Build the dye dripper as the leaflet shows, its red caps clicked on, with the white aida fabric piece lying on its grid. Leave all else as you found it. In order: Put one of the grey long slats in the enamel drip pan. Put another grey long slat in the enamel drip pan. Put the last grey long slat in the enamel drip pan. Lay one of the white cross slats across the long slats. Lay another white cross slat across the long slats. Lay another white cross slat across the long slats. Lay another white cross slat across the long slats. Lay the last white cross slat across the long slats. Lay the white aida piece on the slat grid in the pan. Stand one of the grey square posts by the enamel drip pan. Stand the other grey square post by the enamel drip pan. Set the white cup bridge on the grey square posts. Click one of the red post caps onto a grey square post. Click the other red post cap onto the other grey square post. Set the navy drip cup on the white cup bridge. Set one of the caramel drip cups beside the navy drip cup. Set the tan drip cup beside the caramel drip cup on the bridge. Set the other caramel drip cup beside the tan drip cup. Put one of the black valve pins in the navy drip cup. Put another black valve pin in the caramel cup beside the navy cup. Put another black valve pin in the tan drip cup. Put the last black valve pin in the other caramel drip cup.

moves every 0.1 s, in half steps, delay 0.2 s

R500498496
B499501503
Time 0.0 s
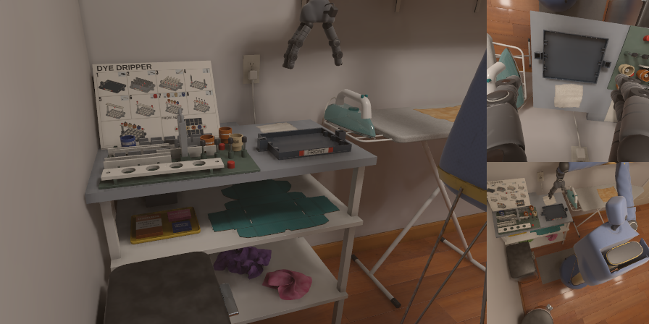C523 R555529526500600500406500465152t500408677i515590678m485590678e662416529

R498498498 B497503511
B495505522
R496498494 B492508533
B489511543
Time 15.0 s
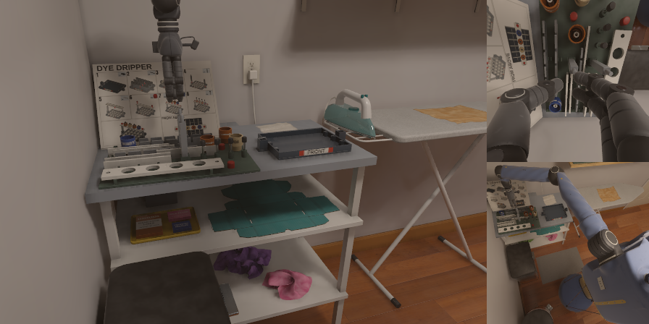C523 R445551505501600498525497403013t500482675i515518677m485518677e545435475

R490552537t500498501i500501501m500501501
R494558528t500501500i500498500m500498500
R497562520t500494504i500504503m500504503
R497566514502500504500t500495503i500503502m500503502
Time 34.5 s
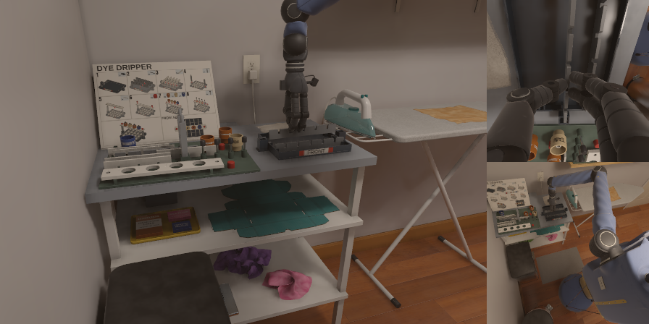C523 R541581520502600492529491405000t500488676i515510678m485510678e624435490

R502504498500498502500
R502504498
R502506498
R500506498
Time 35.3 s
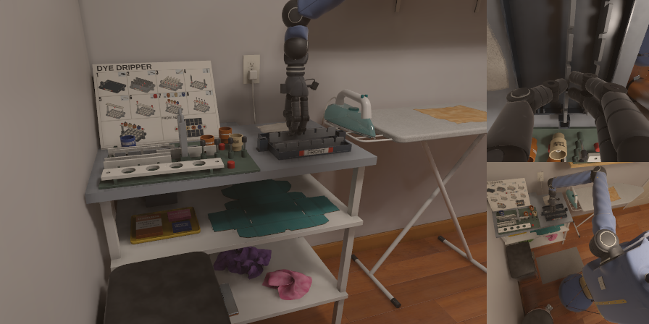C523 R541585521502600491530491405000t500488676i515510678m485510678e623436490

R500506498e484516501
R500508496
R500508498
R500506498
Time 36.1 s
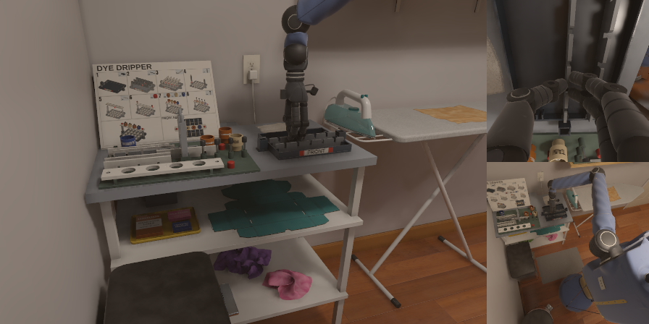C523 R541589520502600491530491405000t500488676i515510678m485510678e622439490

hold
hold
R502498496
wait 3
Rt500511495i500491496m500491496
Rt500501500i500499500m500499500
Rt500499500i500501500m500501500
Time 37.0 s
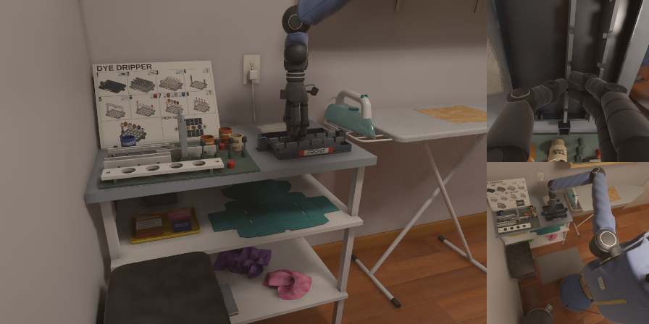C523 R541589520502600491530491405000t500488676i515510678m485510678e622439490

Rt500498500i500503500m500503500
Rt500498499
hold
hold
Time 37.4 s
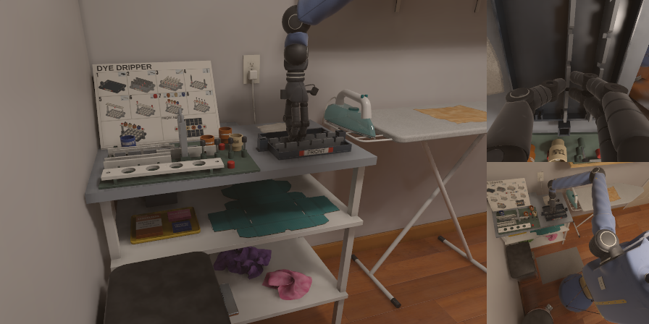C523 R541589520502600491530491405004t500486677i515512678m485512678e622439490

Ri500502500m500501500
Rt500499501m500502500
hold
R498488498
R498470498
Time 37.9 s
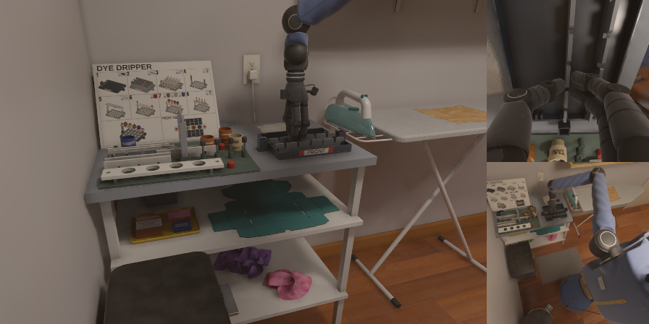C523 R541589520502600491530491405008t500484676i515515678m485514678e622439490

R490454495500508500500
R475444487500522500500e500502500
R453444481500540500500e492518500
R430452476500556500500e478524499
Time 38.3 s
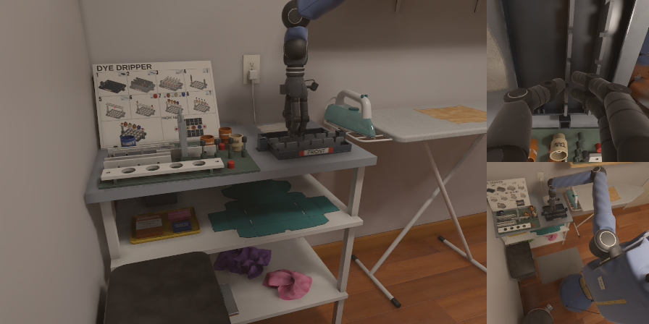C523 R540583520501600492528492404009t500483677i515515678m485515678e623436490

R416462471500566502500e466530502
R414470469502568502500e460534502
R414472469502568502500e460536500
R414472469500568502500e452534501
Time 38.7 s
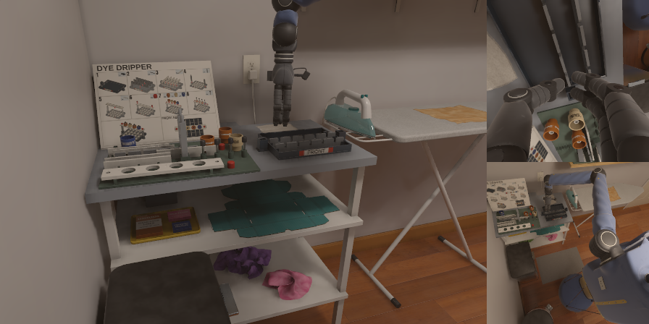C523 R526573516497600492489492401009t500483677i515515678m485516678e623440490

R416470471500570504500e448528501
R416470471502570504500e448524499
R416470471502568504500e444524497
R416472471500568504500
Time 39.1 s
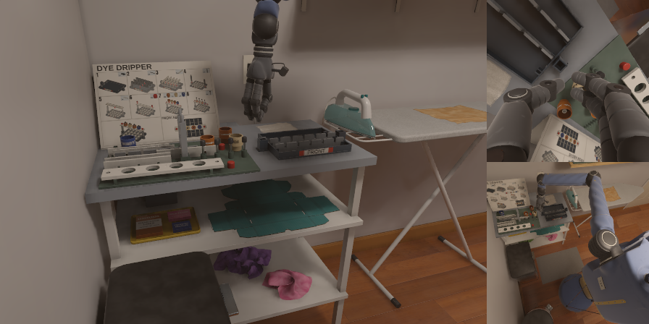C523 R508568510492600496442492419009t500483677i515515678m485516678e616447490

R416472471500568504500
R416472471502568506500e424484498
R416470469502568506500e424476496
R418472469502568506500e421486493
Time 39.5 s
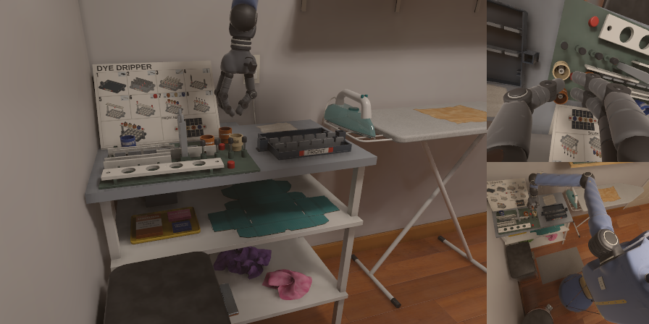C523 R489562505489599502410490459009t500483677i515515678m485516678e604450489

R418470471500570508500e413496489
R416470471500570508500e409492485
R416472471500568508500e403484482
R418478471502568508500e399476478
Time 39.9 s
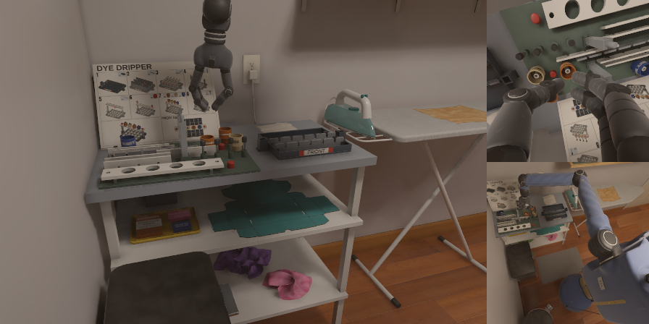C523 R471556499487599509401486509009t500483677i515515678m485516678e588447488

R418490471502568508500e394470472
R422512472500566508500e386472465
R426534474500560508500
R437560478502552508500
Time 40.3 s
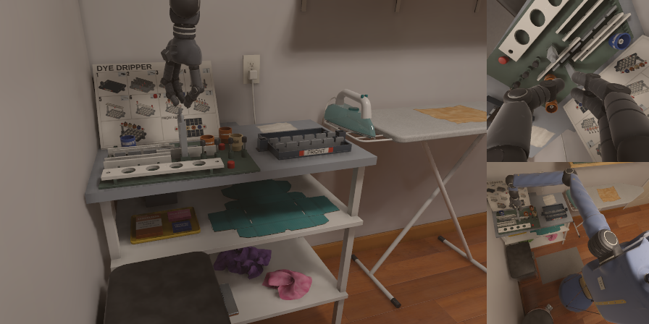C523 R452553493489598516420481556009t500483677i515515678m485516678e567442484

R447576481502546508500
R455580485500542508500
R465566488500532508500
R484536493500518506500
